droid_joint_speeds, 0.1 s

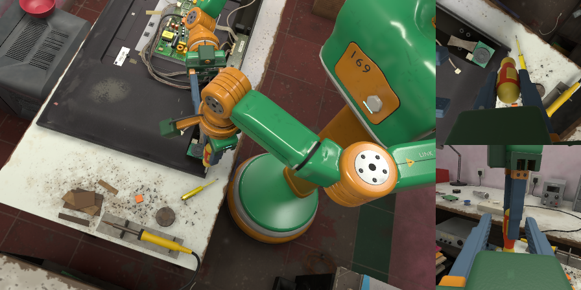R joints 43 74 -83 98 15 52 43, 358 -111 199, 34 94 1, 94 -34 -2, 42. L joints 91 -8 -88 58 -90 91 60, 387 -49 161, 0 -1 -100, 10 99 -1, 25. Torso joints 803. Camera 546 141 771, -27 -30 -92, -88 45 11

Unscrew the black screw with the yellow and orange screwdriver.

[0.00, 0.00, 0.00, 0.01, 0.00, -0.01, 0.00, 0.48, -0.01, 0.05, -0.02, 0.12, -0.03, -0.05, -2.03, 1.00, 0.000]
